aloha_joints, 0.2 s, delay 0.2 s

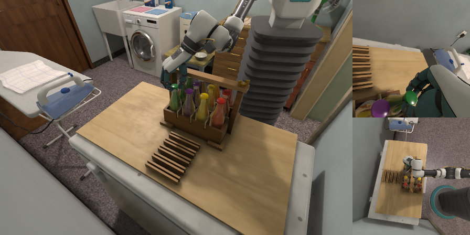R joints 39 21 75 -12 -92 48, 559 -477 1053, -1 1 -100, 48 -87 -1, 21, tips 15 29 124, 21 65 125, 4 65 125, -13 60 122, -27 61 109. Torso joints 448. Base. Camera 1090 -345 1425, -69 -17 -70, -22 98 -3
[0.684, 0.367, 1.315, -0.201, -1.606, 0.837, 0.22, 0.015, 0.029, 0.124, 0.021, 0.065, 0.125, 0.004, 0.065, 0.125, -0.013, 0.060, 0.122, -0.027, 0.061, 0.109, 0.448, 0.000, 0.000, 0.000]

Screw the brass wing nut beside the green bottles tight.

[0.681, 0.368, 1.314, -0.202, -1.601, 0.839, 0.06, 0.016, 0.037, 0.122, 0.021, 0.060, 0.124, 0.004, 0.062, 0.125, -0.013, 0.059, 0.122, -0.027, 0.061, 0.109, 0.448, 0.000, 0.000, 0.000]
